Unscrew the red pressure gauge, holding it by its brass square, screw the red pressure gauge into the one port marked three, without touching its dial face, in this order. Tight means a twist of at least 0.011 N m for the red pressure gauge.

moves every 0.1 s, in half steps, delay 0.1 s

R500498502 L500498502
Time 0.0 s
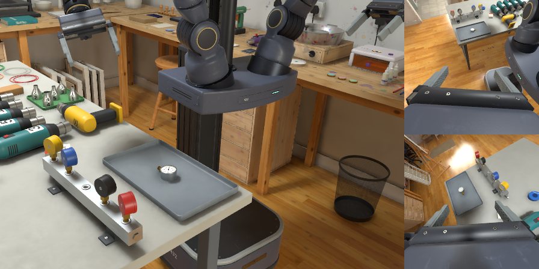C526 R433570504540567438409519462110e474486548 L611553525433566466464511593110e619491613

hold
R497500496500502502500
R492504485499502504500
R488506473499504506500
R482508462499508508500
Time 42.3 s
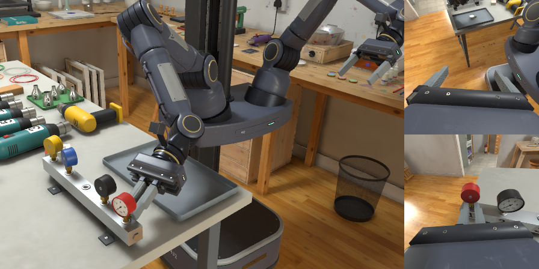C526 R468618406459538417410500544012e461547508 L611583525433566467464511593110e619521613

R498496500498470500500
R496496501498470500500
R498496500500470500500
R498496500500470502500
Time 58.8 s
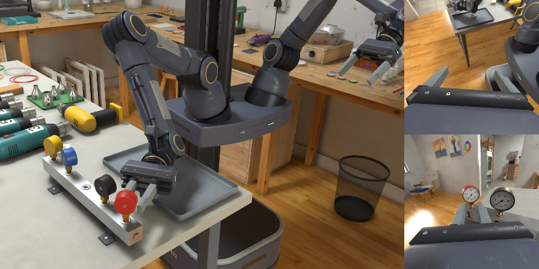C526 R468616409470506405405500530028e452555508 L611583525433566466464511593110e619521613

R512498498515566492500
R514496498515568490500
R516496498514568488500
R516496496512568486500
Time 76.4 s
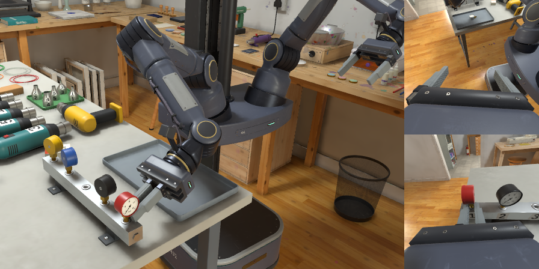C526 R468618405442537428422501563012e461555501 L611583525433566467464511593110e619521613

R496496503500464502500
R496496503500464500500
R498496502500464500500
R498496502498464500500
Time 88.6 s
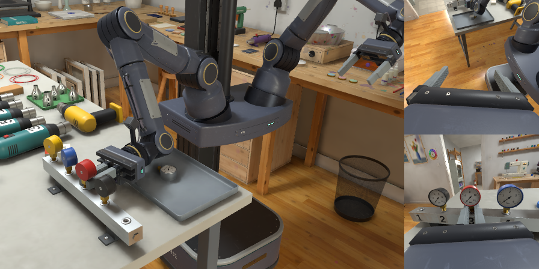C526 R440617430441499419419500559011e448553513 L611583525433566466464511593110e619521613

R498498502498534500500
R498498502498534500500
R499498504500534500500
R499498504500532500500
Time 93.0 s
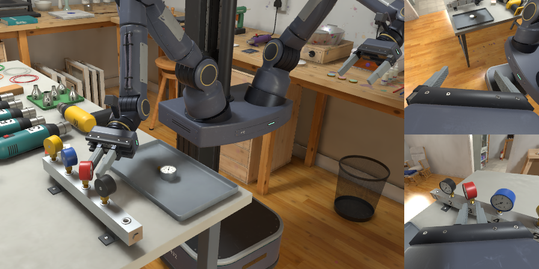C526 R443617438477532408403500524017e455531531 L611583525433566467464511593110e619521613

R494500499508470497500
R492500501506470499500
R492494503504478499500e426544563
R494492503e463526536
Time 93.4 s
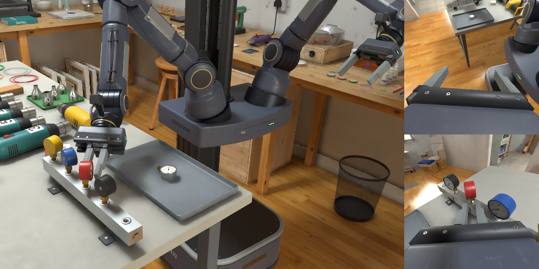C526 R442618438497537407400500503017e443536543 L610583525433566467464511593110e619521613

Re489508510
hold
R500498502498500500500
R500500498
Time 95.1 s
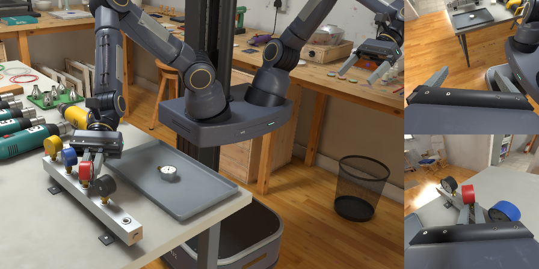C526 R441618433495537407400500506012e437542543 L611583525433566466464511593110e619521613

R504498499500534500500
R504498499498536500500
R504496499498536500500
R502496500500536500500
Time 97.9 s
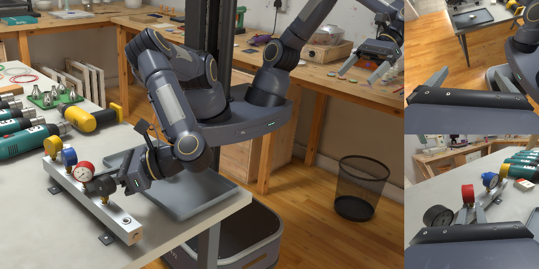C526 R443618431407537501501500600017e468562495 L610583525433566466464511593110e619521613

R521490505500488500500
R517492508500476500500
R508494511500462500500
R500496514500448500500
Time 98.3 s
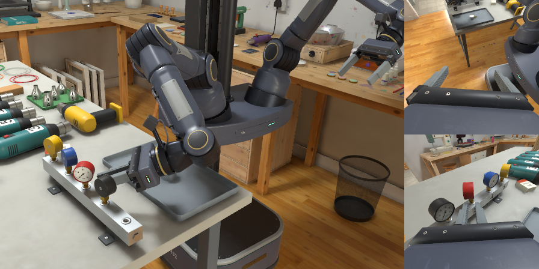C526 R448617432407536492491500600017e468558497 L611583525433566467464511593110e619521613

R496498517500440498500
R494498517500438498500e460436574
R492498515500438500500e467444576
R490498514500438500500e475446578
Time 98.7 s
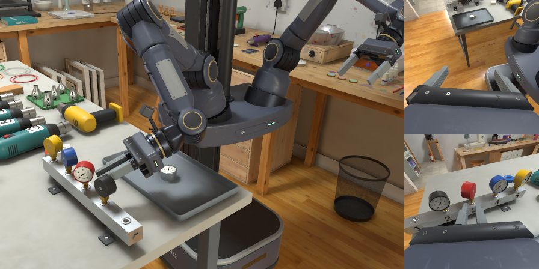C526 R447616435419537454451500587017e460544511 L611583525433566467464511593110e619521613

R490498512500436500500e481448578
R489498510500438500500e484458571
R489498508500440498500e481470565
R488500504500442498500e468488559
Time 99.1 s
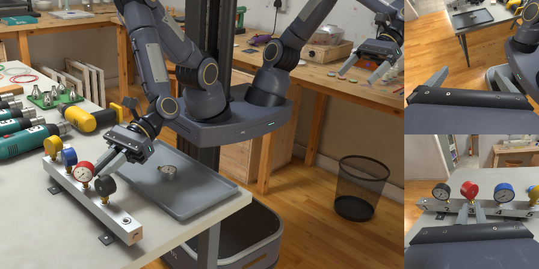C526 R445616437448536423417500556017e456534527 L611583525433566467464511593110e619521613

R488500502500450500500e451508554
R488500502500460500500
R490498501500470500500
R496496501
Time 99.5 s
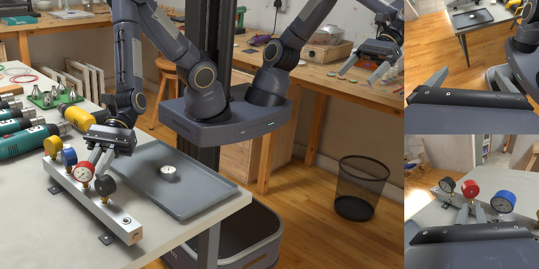C526 R443617438480537409402500521017e448533539 L611583525433566467464511593110e619521613

R498496500498496500500
hold
hold
R501500492500484500500e463528522
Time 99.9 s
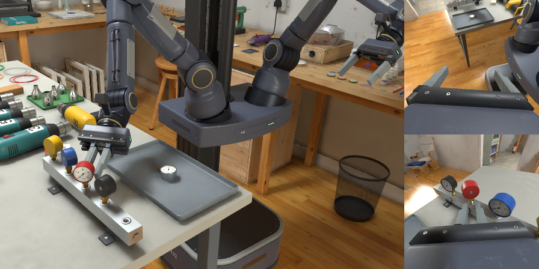C526 R442617437486537408401500515017e445535541 L611583525433566467464511593110e619521613

R497502482500472500500e427560543
R488500486500480500500e442552533
R494500487e471530508
R501500490e488516498
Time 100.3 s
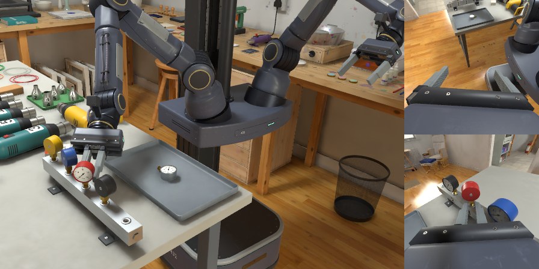C526 R441618435498538407400500502017e435543547 L610583525433566467464511593110e619522613

R501500494498500500493e492512499
hold
hold
hold
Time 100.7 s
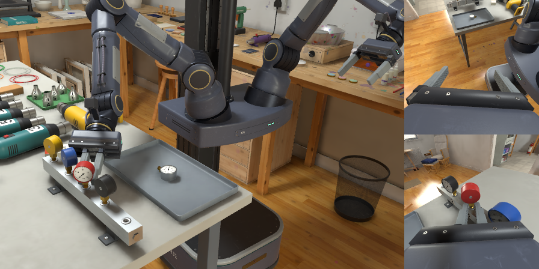C526 R441618433499537407400500501013e433546546 L611583525433566467464511593110e619522613

R500498502500502500500
R502498502500508500500
R502498502500516500497
R504498501500526500500
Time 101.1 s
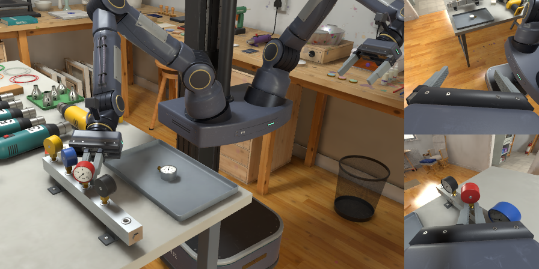C526 R441618433496537407400500504012e435544545 L610583525433566466464511593110e619522613

R504498501500534498500
R504498501500536498500
R502498502500536500500
R502498502500538500500
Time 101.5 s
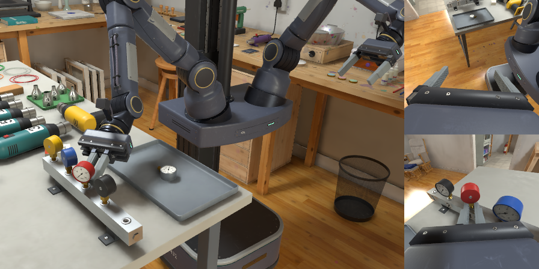C526 R441618433475537411404500527012e446537535 L611583525433566466464511593110e619522613

R502498500500536500500
R502498500500534500500
R502498500498536500500
R502498500498536500500
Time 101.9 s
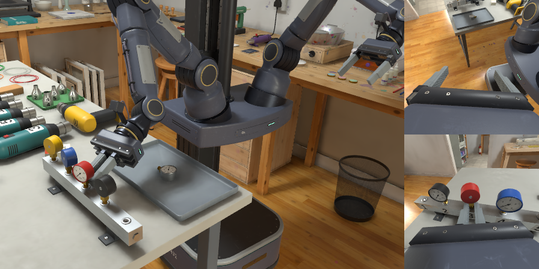C526 R442618433450537422415499553012e452537526 L611583525433566466464511593110e619521613

R502498500500536498500
R502498500500536498500
R502498500498536500500
R502498500498538500500
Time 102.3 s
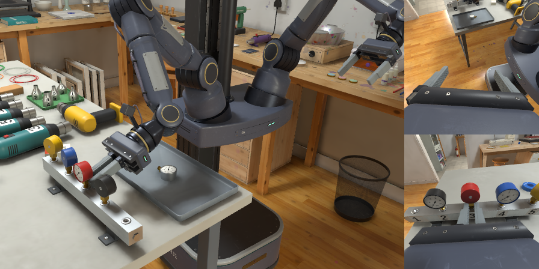C526 R442618432431537438434500575012e455541518 L611583525433566466464511593110e619521613

R500498500500536500500
R500498500500536500500
R502498500500536500500
R502498500498536500500
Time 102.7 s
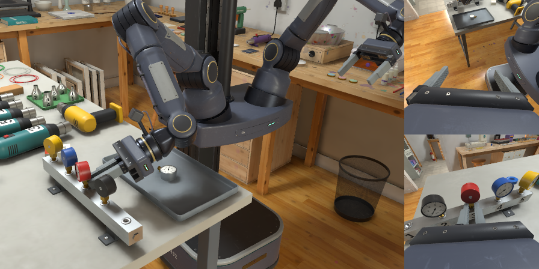C526 R442618432416537461458499591012e459548508 L611583525433566466464511593110e619521613

R500498500498536500500e517542461
R500498500500534498500
R500498500500536498500
R500498500498530500500
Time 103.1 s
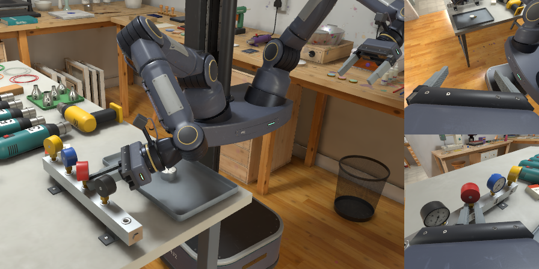C526 R442618432408537486485499599012e463557500 L611583525433566466464511593110e619521613

R500498500498520500506
R500498502498510500500
hold
hold
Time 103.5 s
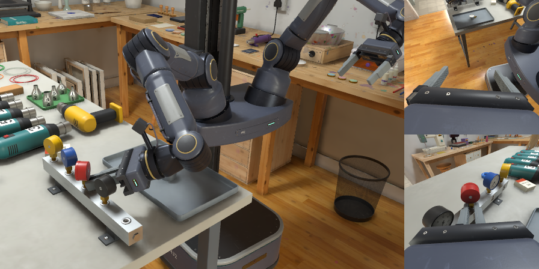C526 R442618432407537502502500600016e467563495 L611583525433566466464511593110e619521613

hold
R506496501
R512494502
R519492503500498500500
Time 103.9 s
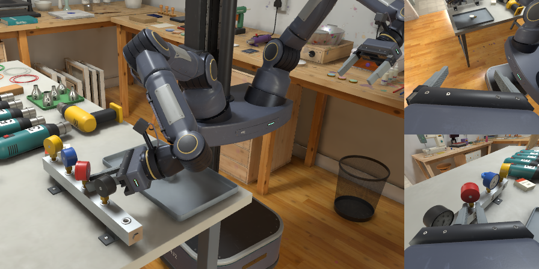C526 R443618431407537501501500600018e467562495 L611583525433566466464511593110e619521613

R523492503500492500500
R521492505500482500500
R514492510500472500500
R504494514500458500500
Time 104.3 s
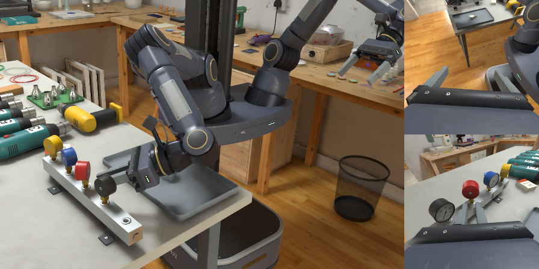C526 R447617432407537492492500600018e467560496 L611583525433566467464511593110e619521613

R498496514500444500500
R494498515500438500500e458438571
R494498517500436500500e461440576
R492498515500436500500
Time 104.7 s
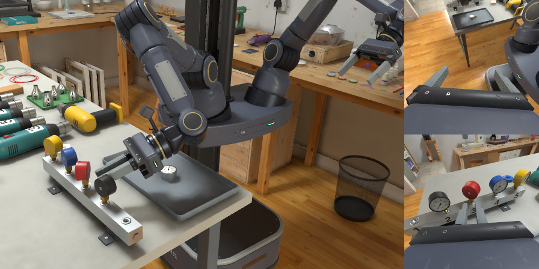C526 R447616435418537456452500588018e460547508 L611583525433566467464511593110e619521613

R492496513500436498500
R490498512500438498500
R489498510500438500500
R489500506500442500500
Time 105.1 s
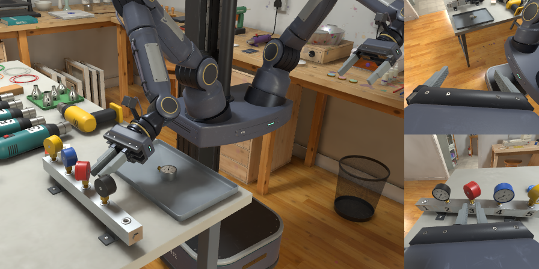C526 R445616437448537423417500556018e455535525 L611583525433566467464511593110e619521613

R486502502500446500500e464498556
R488502500500452500500e447514552
R488500502500462500500e444522549
R492496503500476500500
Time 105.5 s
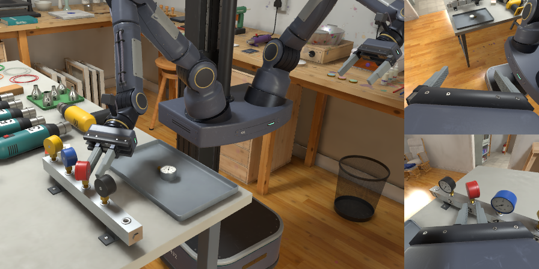C526 R443617437480537409402500522018e448533538 L611583525433566467464511593110e619521613

hold
hold
hold
R500496498498498498500
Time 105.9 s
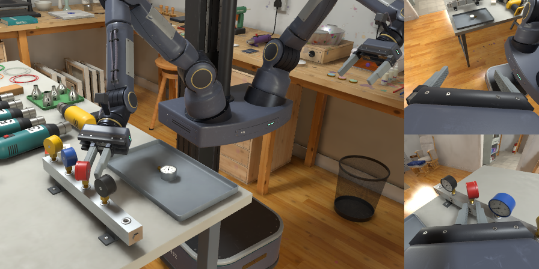C526 R442617437486538408401500515018e444535542 L611583525433566467464511593110e619521613

R499500490498484498500
R496502484500474500500
R492502485500482500500e447550528
R496500488e468534513
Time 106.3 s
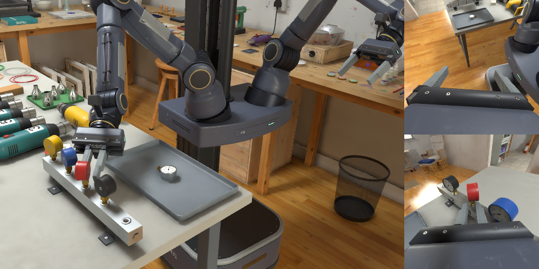C526 R441617435498537407400500503018e437541545 L610583525433566467464511593110e619521613

R501500492
R501498494498498500492
hold
R498498502500500500500
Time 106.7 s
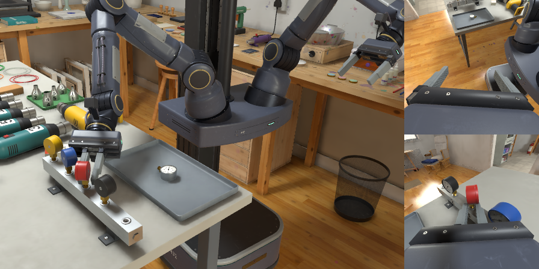C526 R441618432499537407400500501017e433546547 L611583525433566467464511593110e619521613

hold
R501498504500502500500
R502498502500508500497
R502498502500516500500
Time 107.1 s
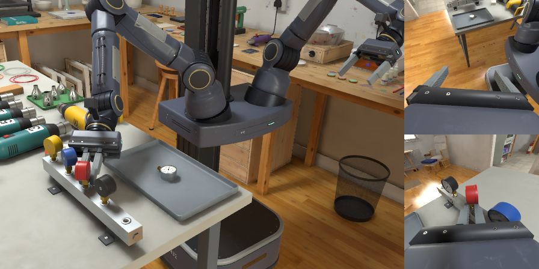C526 R441618433498537407400500502012e433546546 L611583525433566467464511593110e619521613

R504498501500526500500
R504498501500532500500
R502498502500534500500
R502498502500534500500
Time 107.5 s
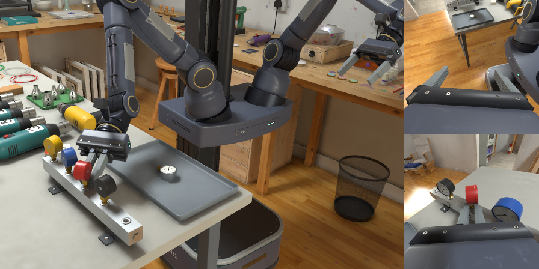C526 R441618433479537409403500523012e443538538 L611583525433566466464511593110e619521613

R502498502500534500500
R502498500500534500500
R502498500500534500500
R502498500498534498500
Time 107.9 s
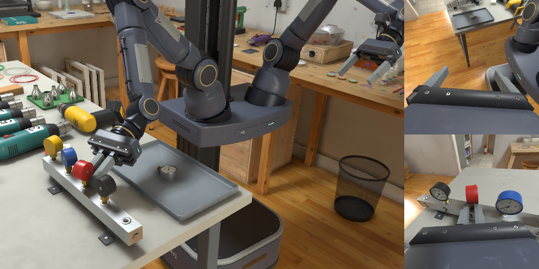C526 R442618432456537418412499548012e451536529 L611583525433566466464511593110e619521613

R502498500498534498500
R502498500500534500500
R502498500500534500500
R502498500498534500500
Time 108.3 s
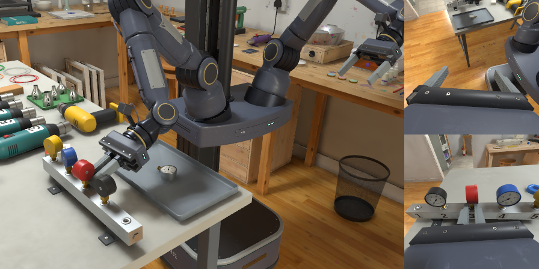C526 R442618432436537433428500569012e454539521 L611583525433566466464511593110e619521613

R502498500498534500500
R500498500500534500500
R500498500500534498500
R500498500498534498500
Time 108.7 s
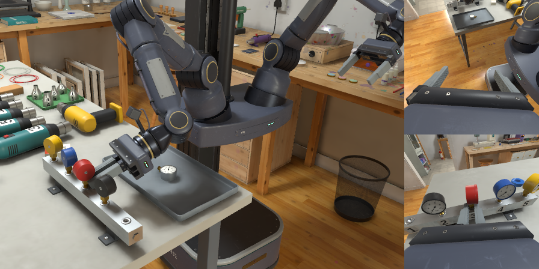C526 R442618432420537452449499586012e457545512 L611583525433566466464511593110e619521613

R500498500498534500500
R500498500500534500500
R500498500500534500500e517542463
R500498500498534500500
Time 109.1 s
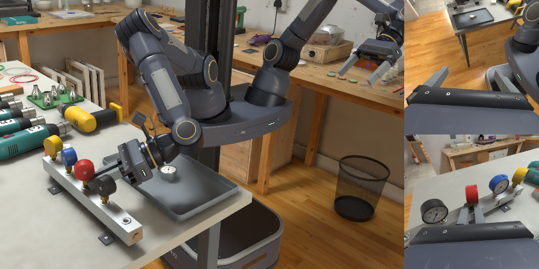C526 R442618432411537475473500596012e461552504 L611583525433566466464511593110e619521613

R500498500498534500500
R500498500500532500500
R500498500500526500500
R500498500498520500506
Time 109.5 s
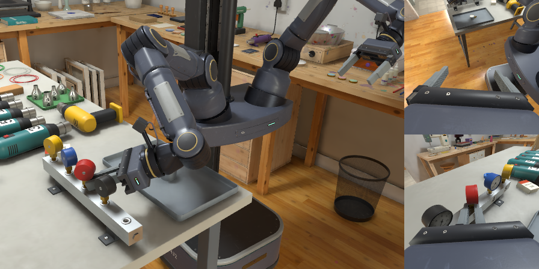C526 R442618432407537499499499600012e466561496 L611583525433566466464511593110e619521613

R500498500498510500500
hold
hold
hold
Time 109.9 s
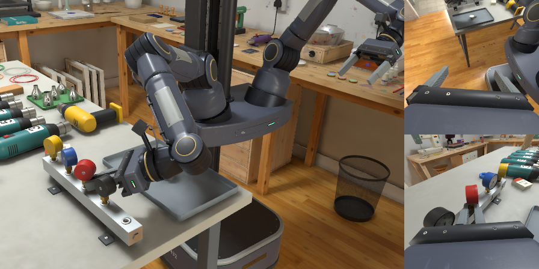C526 R442618431407537505506500600016e468564494 L611583525433566466464511593110e619521613

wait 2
R507496503
R513494504
R519492503500498500500
R523492503500494500500
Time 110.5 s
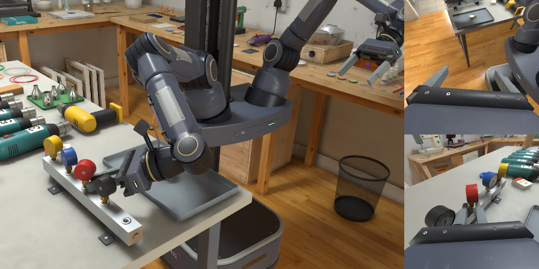C526 R444618431407537505505500600018e468564494 L611583525433566466464511593110e619521613

R521492505501484504500
R513494508499472508511
R504494512497458510500
R498496514496446513500
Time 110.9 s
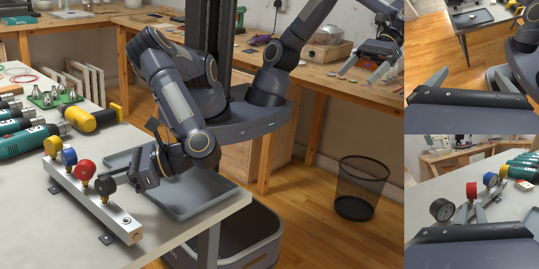C526 R448617432406534494493500600018e468560496 L611583525433566467464511593110e619521613

R494496515496442513500e463450550
R494498513496442513500
R492500511494440513500
R489502510492440511500
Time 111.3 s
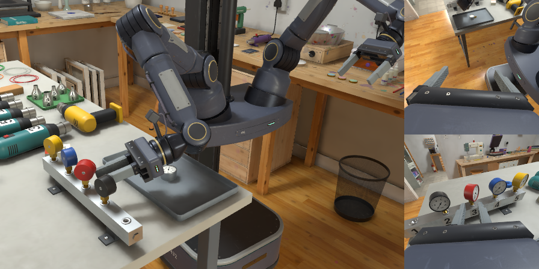C526 R447616434415524454452500588029e461549506 L611583525433566467464511593110e619521613

R487500510489440510500
R489498508489440510500
R489498508487440508500
R491498505487440506500
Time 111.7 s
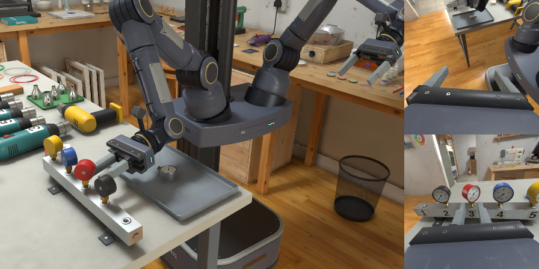C526 R444617436442513420419500558029e454542517 L611583525433566467464511593110e619521613

R490498499487438506500e444516545
R489498496484440504500e427532551
R490500497488452502500e432538548
R494498501492466501500e438540549
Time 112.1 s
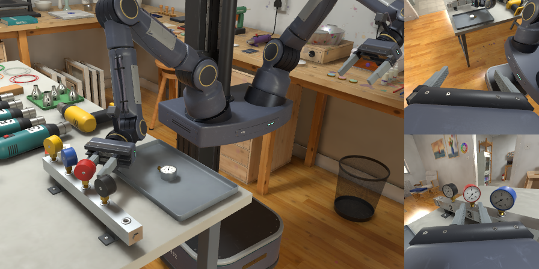C526 R442617436483503402402501518029e443545527 L611583525433566467464511593110e619521613

R496494501494482501500e459528536
hold
hold
R500496502
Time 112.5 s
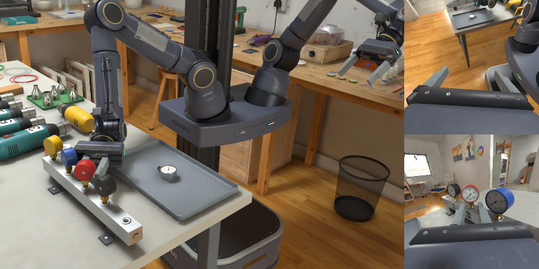C526 R441617436498500400400501502029e434550534 L610583525433566467464511593110e619521613

hold
R501498494500502500500
R500498484500504500500
R501498482498504500500e495514493
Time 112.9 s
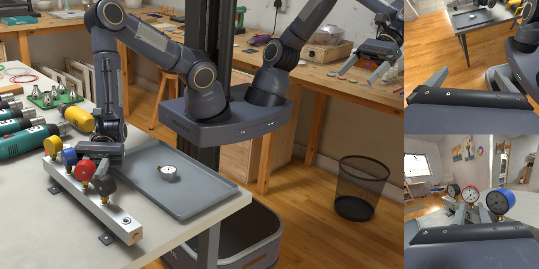C526 R441617435497500400400500503029e435551534 L611583525433566467464511593110e619521613

R500498486e490514501
R499496492e490512503
R497496496500500500482e491508505
Re493506505
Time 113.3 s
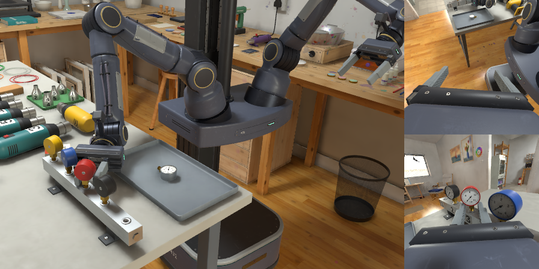C526 R441617431496499400400500504029e433553533 L611583525433566466464511593110e619521613

R500498502
hold
hold
hold
hold
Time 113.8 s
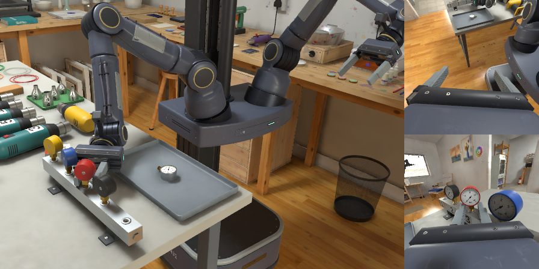C526 R441617431496499400400500504029e432554534 L611583525433566467464511593110e619521613

hold
hold
hold
hold
R500494502498508500500
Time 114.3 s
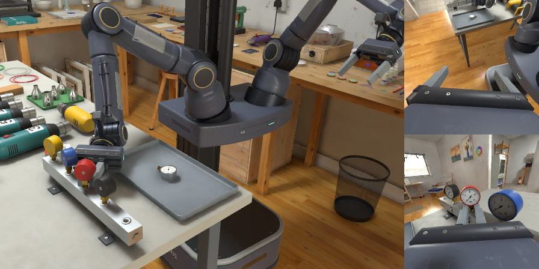C526 R441617431496499400400500504013e432554534 L611583525433566466464511593110e619521613

R500494502498518500500
R500494502498528500500
R500494502498534500500
R500494500498536500500
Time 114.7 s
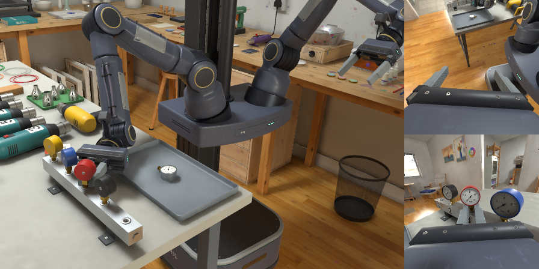C526 R441617431483499401401500517013e434554531 L611583525433566466464511593110e619521613

R500494500498536500500
R500494500498536500500
R500494500498536500500
R500494500498536500500
